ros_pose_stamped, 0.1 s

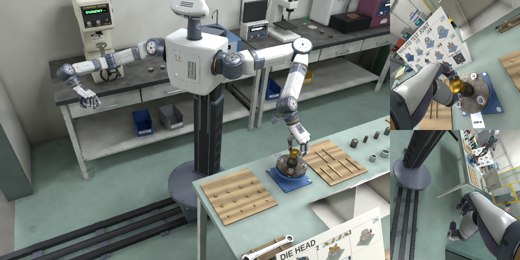R 439 -421 993, 24 9 -97, -36 93 0, 22, tips 16 21 107, 17 72 108, 7 44 74, -10 40 66, -22 39 60. L 179 617 965, 0 -1 -100, -35 -94 1, 33, tips 15 -22 124, 25 -71 126, 7 -70 125, -9 -40 61, -21 -39 55. Base. Camera 1307 774 1906, -67 -41 -61, -52 85 -1
right_pose: {position: {x: 0.4391, y: -0.4207, z: 0.9934}, orientation: {x: -0.181, y: 0.975, z: 0.021, w: 0.126}}
right_gripper: {position: 0.0219}
right_thumb: {thumb_x: 0.0162, thumb_y: 0.0211, thumb_z: 0.1065}
right_index: {index_x: 0.0166, index_y: 0.0723, index_z: 0.1077}
right_middle: {middle_x: 0.0065, middle_y: 0.0437, middle_z: 0.0741}
right_ring: {ring_x: -0.0099, ring_y: 0.0401, ring_z: 0.0661}
right_little: {little_x: -0.0217, little_y: 0.0386, little_z: 0.0596}
left_pose: {position: {x: 0.1790, y: 0.6169, z: 0.9649}, orientation: {x: 0.984, y: -0.179, z: -0.001, w: 0.004}}
left_gripper: {position: 0.0332}
left_thumb: {thumb_x: 0.0155, thumb_y: -0.0223, thumb_z: 0.1242}
left_index: {index_x: 0.0253, index_y: -0.0706, index_z: 0.1255}
left_middle: {middle_x: 0.0067, middle_y: -0.0705, middle_z: 0.1253}
left_ring: {ring_x: -0.0095, ring_y: -0.0399, ring_z: 0.0609}
left_little: {little_x: -0.0207, little_y: -0.0392, little_z: 0.0550}
base: {forward: 0.0000, left: 0.0000, turn_left: 0.000}

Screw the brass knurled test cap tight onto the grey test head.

right_pose: {position: {x: 0.4394, y: -0.4207, z: 0.9932}, orientation: {x: -0.181, y: 0.975, z: 0.021, w: 0.125}}
right_gripper: {position: 0.0220}
right_thumb: {thumb_x: 0.0162, thumb_y: 0.0215, thumb_z: 0.1070}
right_index: {index_x: 0.0166, index_y: 0.0729, index_z: 0.1077}
right_middle: {middle_x: 0.0066, middle_y: 0.0438, middle_z: 0.0742}
right_ring: {ring_x: -0.0100, ring_y: 0.0400, ring_z: 0.0660}
right_little: {little_x: -0.0214, little_y: 0.0386, little_z: 0.0595}
left_pose: {position: {x: 0.1794, y: 0.6157, z: 0.9649}, orientation: {x: 0.925, y: -0.380, z: -0.001, w: -0.001}}
left_gripper: {position: 0.0186}
left_thumb: {thumb_x: 0.0204, thumb_y: -0.0659, thumb_z: 0.1051}
left_index: {index_x: 0.0210, index_y: -0.0448, index_z: 0.1166}
left_middle: {middle_x: 0.0056, middle_y: -0.0472, middle_z: 0.1160}
left_ring: {ring_x: -0.0095, ring_y: -0.0401, ring_z: 0.0587}
left_little: {little_x: -0.0206, little_y: -0.0390, little_z: 0.0542}
base: {forward: 0.0000, left: 0.0000, turn_left: -0.001}
